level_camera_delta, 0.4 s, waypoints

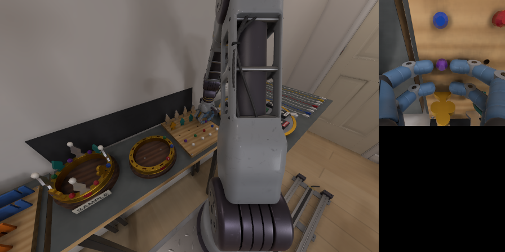R 89 484 619, -7 99 8, -79 0 -61, 21, tips 18 -18 131, 18 19 130, -18 18 131, -18 -18 131. Camera 487, 0 65 76, 100 0 0

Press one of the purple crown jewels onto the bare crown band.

R499501500500500500498t500503500i500500500m500498500r500502500
